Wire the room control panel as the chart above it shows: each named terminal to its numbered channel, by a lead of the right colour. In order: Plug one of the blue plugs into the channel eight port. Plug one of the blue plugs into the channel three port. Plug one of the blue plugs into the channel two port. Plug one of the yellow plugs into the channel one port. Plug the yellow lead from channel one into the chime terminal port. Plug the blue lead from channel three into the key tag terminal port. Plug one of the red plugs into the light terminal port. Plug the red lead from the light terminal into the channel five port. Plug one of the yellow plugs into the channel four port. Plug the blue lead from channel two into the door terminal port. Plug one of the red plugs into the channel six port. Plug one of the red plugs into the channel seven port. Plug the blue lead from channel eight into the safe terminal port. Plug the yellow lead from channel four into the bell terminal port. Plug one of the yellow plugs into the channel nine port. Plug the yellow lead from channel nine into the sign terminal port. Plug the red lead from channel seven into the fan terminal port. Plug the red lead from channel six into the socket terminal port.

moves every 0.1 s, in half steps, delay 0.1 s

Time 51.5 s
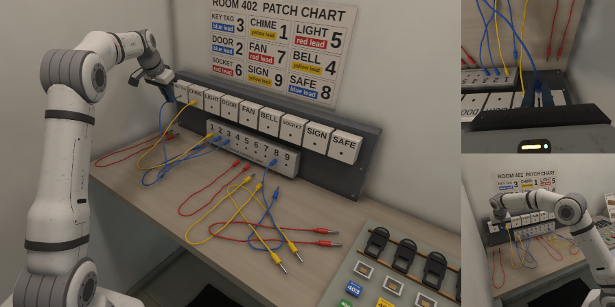C532 R448606507525591533419501559013e427548394

R491524556
R510510541
R513502523
R506500508
hold
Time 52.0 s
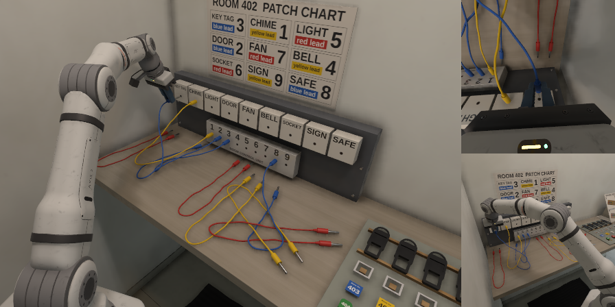C532 R447611518526591532422501562013e426558407

hold
hold
R502498499
R506494501501500502500
R508494504
R508496507
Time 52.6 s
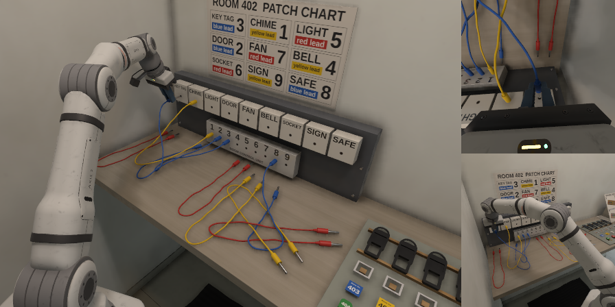C532 R447610519526591533421500562013e426559407

R506500508
R508500509
R509500511
R510498512
R508498509
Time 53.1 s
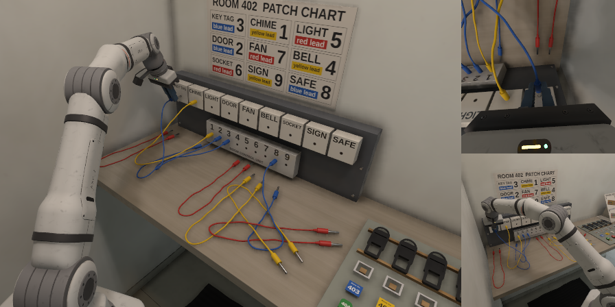C532 R449610521526591533421500562013e427561409

R508498509
R509498511
R510498512
R509498511
R510498512
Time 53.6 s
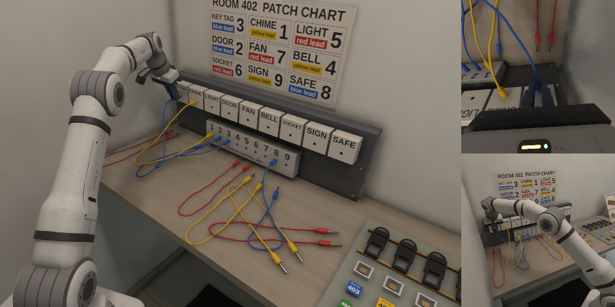C532 R451610523525591532422500562013e428564412

R513498516
R515500516
R519500521
R522500524506500498500
hold
